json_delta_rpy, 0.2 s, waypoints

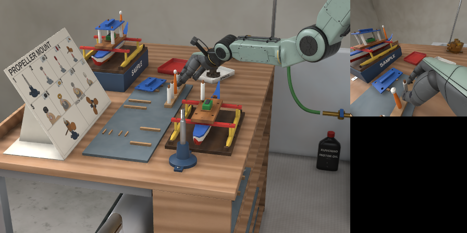R 768 -238 55, 60 23 -76, 36 -93 0, 11, tips 20 35 148, 21 78 149, 8 52 88, -13 48 78. Base. Camera -31 1499 804, 39 -82 -42, -91 -42 -1

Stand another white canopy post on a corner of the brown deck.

{"arm": {"position": {"x": 2.0, "y": 0.4, "z": -2.1}, "grip": 0.11, "thumb": {"thumb_x": 0.0, "thumb_y": -2.0, "thumb_z": 1.0}, "index": {"index_x": 0.0, "index_y": 1.0, "index_z": 1.0}, "middle": {"middle_x": -1.0, "middle_y": 0.0, "middle_z": 2.0}, "ring": {"ring_x": 0.0, "ring_y": 0.0, "ring_z": 2.0}}, "base": {"forward": 0.1, "left": 0.0, "turn_left": 0.0}}
